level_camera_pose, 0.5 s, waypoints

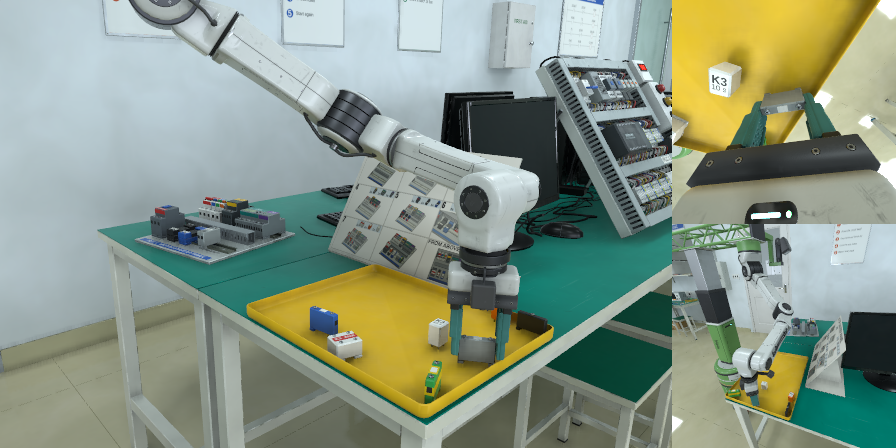R 209 381 712, 0 100 0, 97 0 -22, 53. Base. Camera 418, 0 26 96, 100 0 0
R552595428500600500597500478053 B500500500

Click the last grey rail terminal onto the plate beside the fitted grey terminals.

R551587429500600500597500477043
